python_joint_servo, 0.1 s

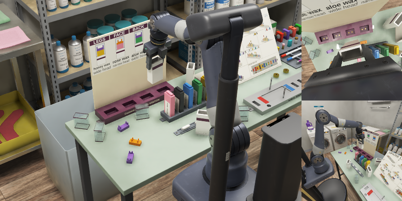R joints 6 28 74 0 64 -10, 580 -59 244, 24 -3 -97, 6 -100 5, 57. Torso joints 510. Base. Camera -764 875 1245, 67 -45 -59, -57 -82 -2
arm.servo_j([0.111, 0.493, 1.285, -0.006, 1.119, -0.173])
arm.gripper.move(0.057)
torso.move(0.510)
base.move(0.000, 0.000, 0.000)

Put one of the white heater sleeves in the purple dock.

arm.servo_j([0.090, 0.609, 1.238, -0.022, 1.042, -0.119])
arm.gripper.move(0.048)
